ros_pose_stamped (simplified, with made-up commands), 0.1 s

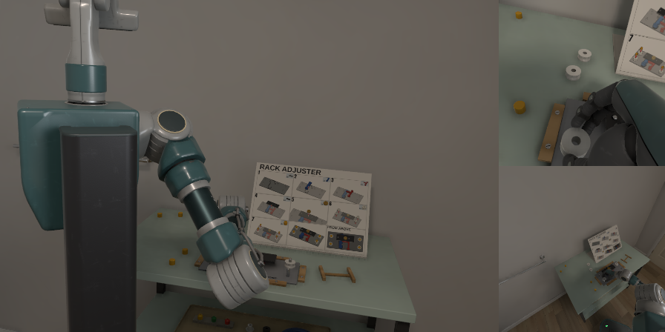R 263 -381 938, 34 29 -90, 66 -75 1, 28, tips 15 22 124, 23 66 125, 6 65 125, -10 42 59, -21 41 54. Base. Camera -828 109 1478, 85 -47 -23, -47 -88 7
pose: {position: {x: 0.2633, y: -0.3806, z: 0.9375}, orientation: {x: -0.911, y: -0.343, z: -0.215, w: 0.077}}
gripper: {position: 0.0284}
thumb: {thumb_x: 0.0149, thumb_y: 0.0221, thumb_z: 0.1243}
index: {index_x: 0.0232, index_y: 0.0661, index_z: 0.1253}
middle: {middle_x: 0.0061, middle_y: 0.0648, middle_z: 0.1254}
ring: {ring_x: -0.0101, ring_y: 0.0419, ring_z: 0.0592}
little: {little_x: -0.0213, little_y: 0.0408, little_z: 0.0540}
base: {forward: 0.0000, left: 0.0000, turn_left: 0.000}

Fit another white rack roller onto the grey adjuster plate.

pose: {position: {x: 0.2550, y: -0.3959, z: 0.9295}, orientation: {x: -0.924, y: -0.307, z: -0.215, w: 0.071}}
gripper: {position: 0.0139}
thumb: {thumb_x: 0.0149, thumb_y: 0.0270, thumb_z: 0.1233}
index: {index_x: 0.0228, index_y: 0.0635, index_z: 0.1248}
middle: {middle_x: 0.0061, middle_y: 0.0614, middle_z: 0.1243}
ring: {ring_x: -0.0105, ring_y: 0.0419, ring_z: 0.0593}
little: {little_x: -0.0209, little_y: 0.0408, little_z: 0.0540}
